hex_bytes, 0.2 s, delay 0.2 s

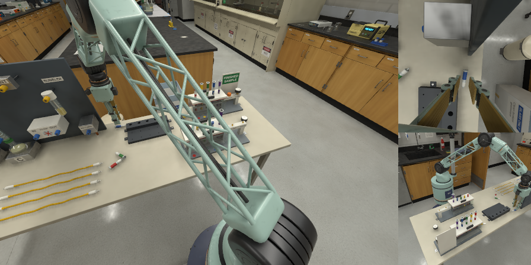R -514 612 723, -3 100 -2, -25 1 97, 29. Base. Camera 682, 0 71 70, 100 0 0

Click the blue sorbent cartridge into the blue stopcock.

8027FD809800800800D51800800800
